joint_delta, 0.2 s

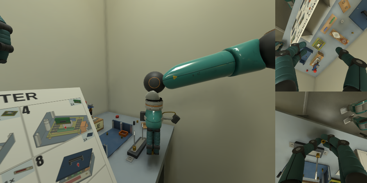R joints 84 54 -83 97 -93 74 87, 472 -168 44, 1 1 -100, -90 44 -1, 0, tips 0 -8 145, 12 7 147, -12 12 146. L joints 124 70 -93 99 -61 92 127, 438 212 332, 0 0 -100, 26 97 1, 79, tips 0 49 145, 12 -47 147, -12 -47 147. Torso joints 482. Base. Camera 196 -27 281, 95 -29 -11, -29 -96 0

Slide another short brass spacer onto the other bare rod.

R531519521512539537455500t500503499i500500500m500496499 L499500500500500500500501t500500500i500500500m500500500 B500500500
